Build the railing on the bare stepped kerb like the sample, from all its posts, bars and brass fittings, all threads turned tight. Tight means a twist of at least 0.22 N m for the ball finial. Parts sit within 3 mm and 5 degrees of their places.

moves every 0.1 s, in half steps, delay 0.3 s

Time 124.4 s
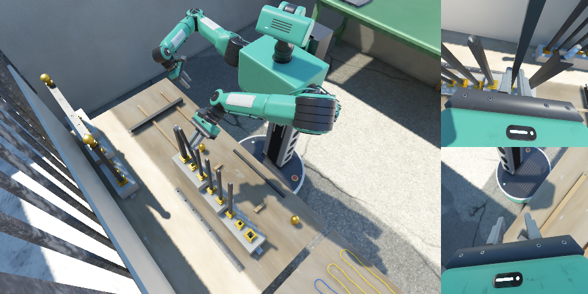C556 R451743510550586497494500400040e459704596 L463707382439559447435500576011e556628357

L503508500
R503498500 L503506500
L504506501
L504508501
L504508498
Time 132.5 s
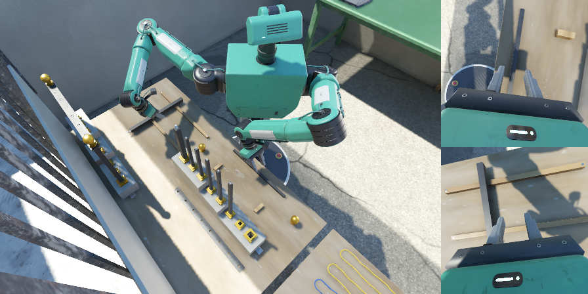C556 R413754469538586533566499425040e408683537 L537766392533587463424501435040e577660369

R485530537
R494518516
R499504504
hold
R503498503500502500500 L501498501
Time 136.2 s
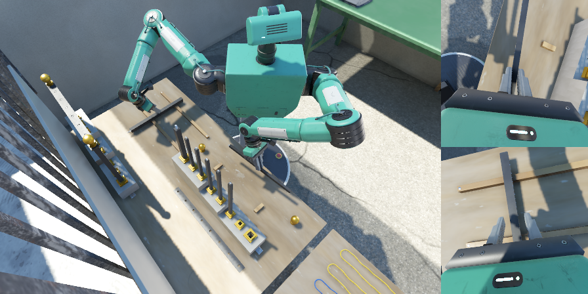C556 R406764485539586533565499424040e418676543 L536755385520589460439479424012e593658367

L492436447493468543500
L492440447496468543500
L490440445499468545500
L490442445502470545500
L489444441504468547500
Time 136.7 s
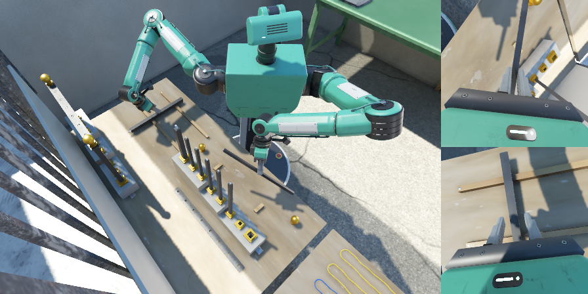C556 R406764485539586533565499424040e417676543 L533735368494589455485455412012e622653370

L485446440505468545500e548522506
L479450437508470545500e536524503
L474454433511472545500e527530497
L470462429510474542500e514536491
L463474428512476541500e501540484
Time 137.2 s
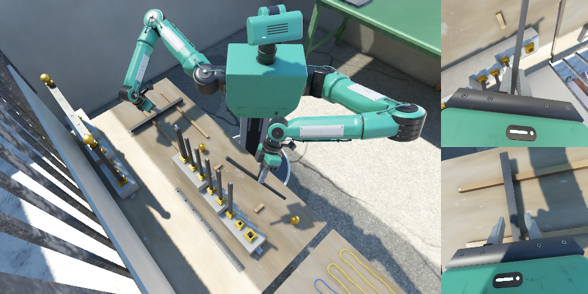C556 R406764485539586533565499424040e417676543 L528721351470583454531462413012e637660371

L456492435513480536500e488540481
L454504444511484532500
L460512458508488524500
L472514472505492515500
L485508489502496507500
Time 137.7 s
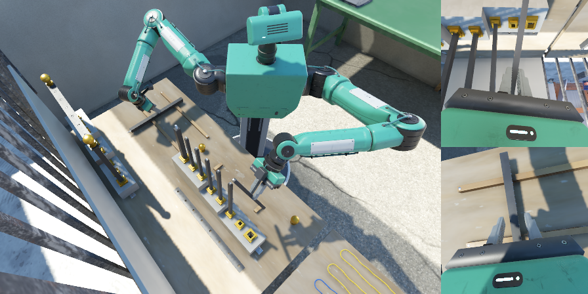C556 R406764485539586533565499424040e417676543 L519714333452575455558488420012e637669368

hold
L502494504499500501500
hold
L503496503497500503500
L501496501489500512500
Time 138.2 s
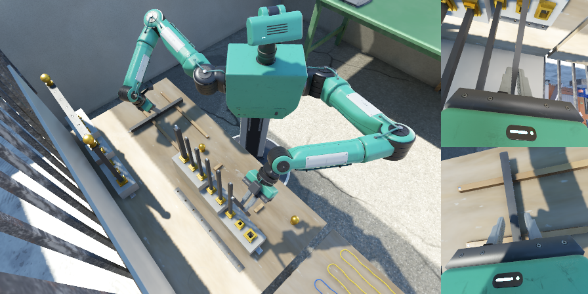C556 R406764485539586533565499424040e418676543 L512718326446571455565500424012e633675365

L500492500481500521500
L499492501479500526500
L499492501480500525500
L500500503488502516500
L500504503e503512500
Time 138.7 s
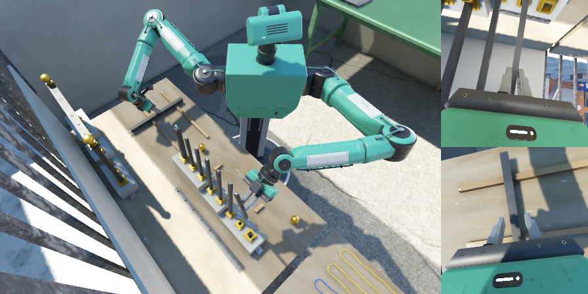C556 R406764485539586533565499424040e418676543 L511717326439560448565500424012e638682365

L500506503e496502499
L502506504e496504499
L503510503e499510499
L504508501e496508499
L504508501e496506499
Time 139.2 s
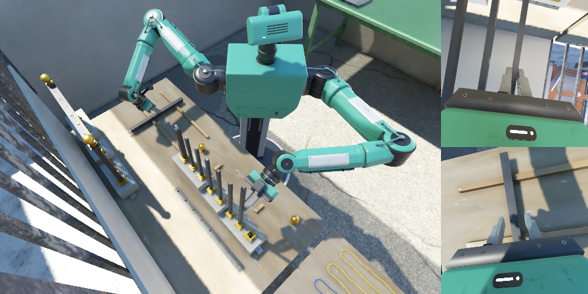C556 R406764485539586533565499424040e417676543 L511718326433550445564501423012e640687365

L503508503
L503506503
L503508503
L503508503
L503508503
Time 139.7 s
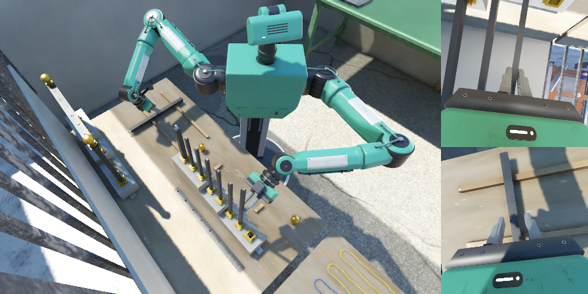C556 R406764485539586533565499424040e417676543 L511721326433550445564501423012e640689365

L503506503
L503506503
hold
hold
hold
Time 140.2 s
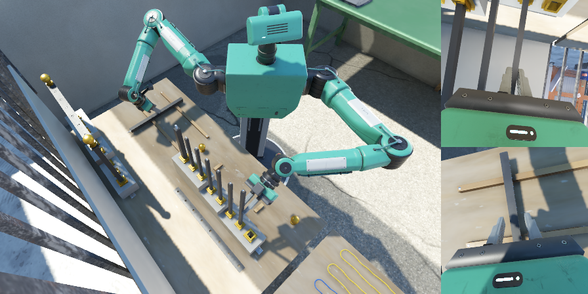C556 R406764485539586533565499424040e417676543 L511724325433550445564501423012e640691365

R502524504 L502516504
R499550507e484520494 L502538504
R499554504e481526491 L501544501
R500546503e481518488 L501534501
R503524503e490510493 L503516503
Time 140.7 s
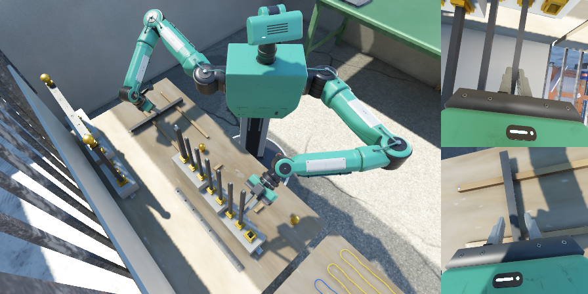C556 R406768485539586533565499424040e416678542 L511728326433550445564501423012e640695365

R501506501
R501498501
R501498501499500501460 L502496504500500500524
hold
hold
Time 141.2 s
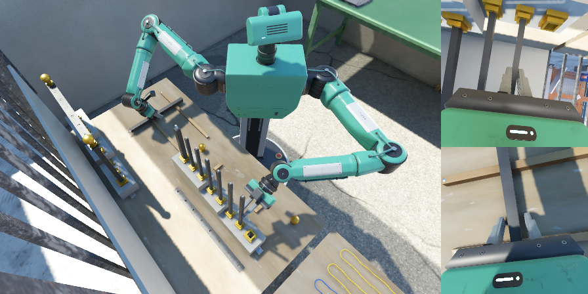C556 R405776485539586533565499424040e413681541 L511735326433550445564501423012e640699365

hold
L506500503
L519492515e516494506
L532484527e529488513
L535484530e528490514
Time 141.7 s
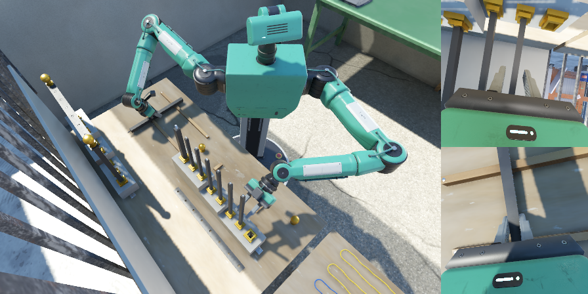C556 R405776485538586532565499424020e414680541 L511734326434550445564501423036e640699365

L528488526e525496512
L516492515e510496507
Le501496501
hold
hold
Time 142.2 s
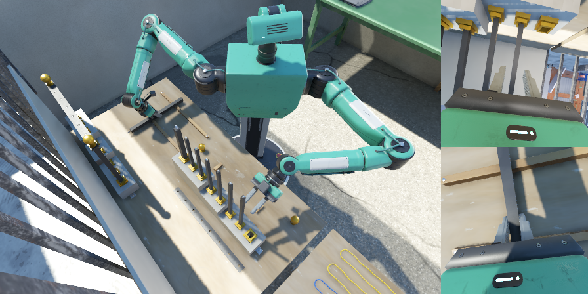C556 R405776485538587532565499424020e413681541 L518731332434550445564501423036e647696368

hold
hold
hold
R500498503
hold
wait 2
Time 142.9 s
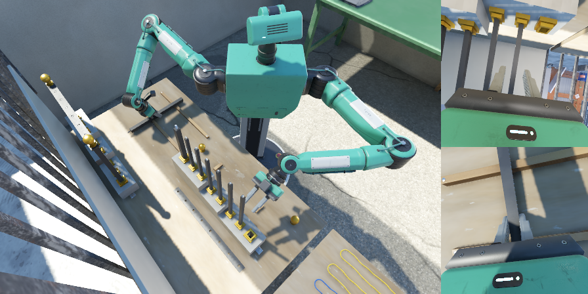C556 R405776485538587532565499424020e414680541 L518731332434550445564501423036e647696368

hold
R503472503 L529490504509494502500
R503446500 L558484507519488503500e545478525
R511436485 L590488509530482506500e567472539
R521436465e497492494 L605498509540476507518e574478549
R530432438499498499500e482500484 L609504511546470506500e573482553
R537428420496498496500e471504476 L607508511548466506500e568486556
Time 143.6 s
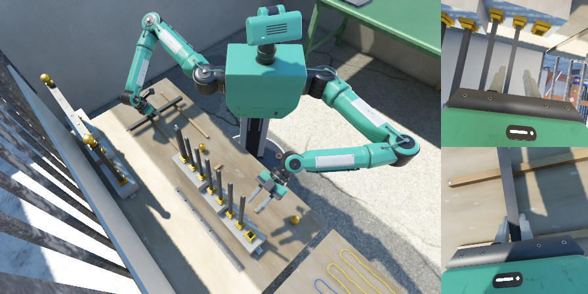C556 R405769485538587532565499424020e416677542 L526729333436555446569509428036e656693373

R543424412494498495500e463506469 L602508510547464505500e560488550
R546420414491496495500e462510465 L598510511545464504500e549492547
R547416416488494495500e460512464 L595510511544462502500e542494543
R550410418485494492500e459514459 L595510511543458501500e537494545
R550408421485494489500e457514452 L591510510540456498500
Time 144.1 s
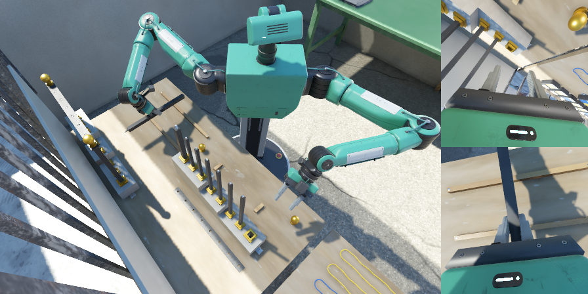C556 R413752468539587531566496425020e410677538 L552731335446571454583536458054e671690385

R552408423484494491500e454518447 L591510510538456497500
R553408424480496495500e455520445 L591508510538454497500
R555406428476496500500e456520441 L593510511537454496500
R559406429472498504500e455522434 L593510511534452493500
R562408429470500503500 L595510511531450490500
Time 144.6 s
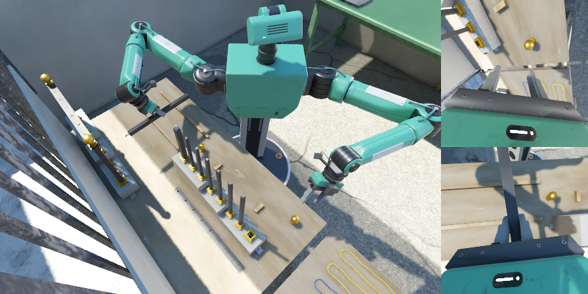C556 R427726444542588521571482431020e397682523 L580734337463588469589543515054e683688399

R565412429472500504500 L595512511528452490500
R566416430473502505500 L595512511526452489500
R562430441476502505500 L588510510522458488500
R554448452482504505500 L574510508517466491500
R550454457483504506500 L568508508514468491500
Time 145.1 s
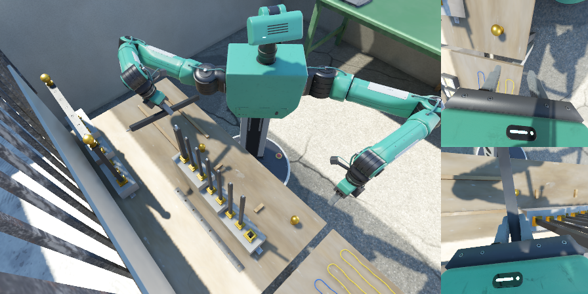C556 R442704426538593501573471438020e386686505 L603737340479596482575527560054e688688406

R554456452485504508500e494538305 L567510510512470490500e502502510
R560460446485506508500e514508310 L565512508509474490500e508498518
R567460445485506511500e531478330 L564514507508476491500
R578464438484508515500e547450342 L556518507507478493500
R589468429484510518500e558418366 L544520508507482493500
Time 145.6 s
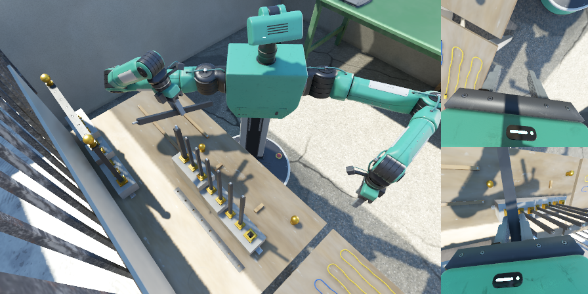C556 R458688409530593480573464441020e380695450 L626741342494600495549507587054e693689414

R594478421485512519500e563396398 L526512505
R591488418487512520500e567388423
R587498420488512522500e576388434 L499498504500500500500
R583508418490514523500e588394439 L497498503
R581518414491514524500e602410436
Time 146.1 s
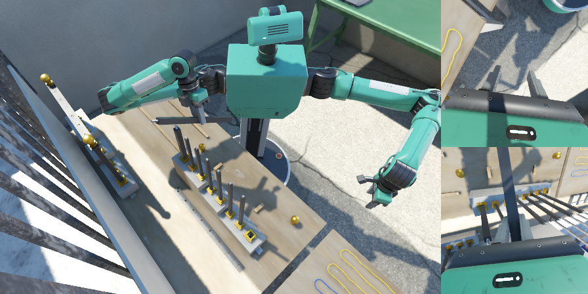C556 R478681391514593466572467439020e392678421 L637745342499600500535500594054e694690417

R580526413493512526500e608420441
R575532412494512527500e618436440
R571536413495510526500e621446448
R564544412497510524500e622464449
R557550411497510524500e616492444
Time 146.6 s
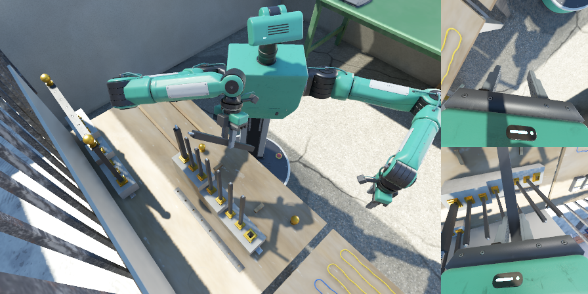C556 R501684367487590458571479433020e418650403 L637745342499600500535500594054e694690417

R552558407495508523500
R545562406495506523500
R533566405495504520500
R520568407495502517500
R498564419495502514500
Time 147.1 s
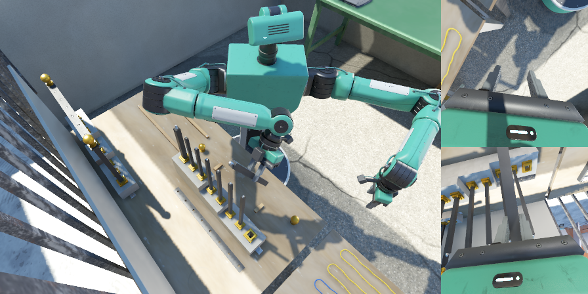C556 R521699339459581458567495426020e457644385 L638745342499600500535500594054e694690417

R480558433495500512500
R469544450496500507500
R467530467497500503500
R478516485499500501500
R489504498
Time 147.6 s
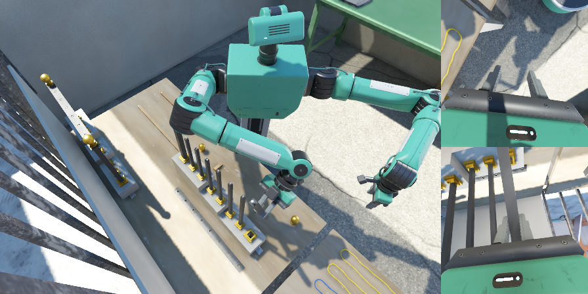C556 R524714318447572456565501424020e469653378 L638745342499600500535500594054e694690417

hold
hold
hold
hold
R496498504 L494498503
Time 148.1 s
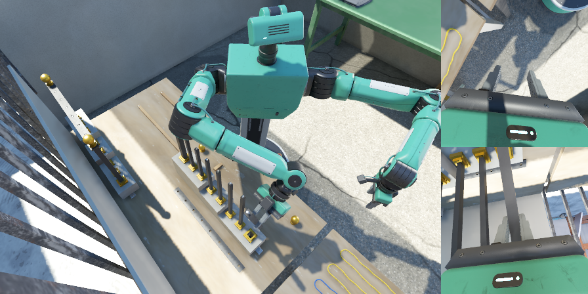C556 R520718313446571455565501424020e468656376 L637745342499600500535500594054e694690417

R496498504
L494496503
R497496503
hold
hold
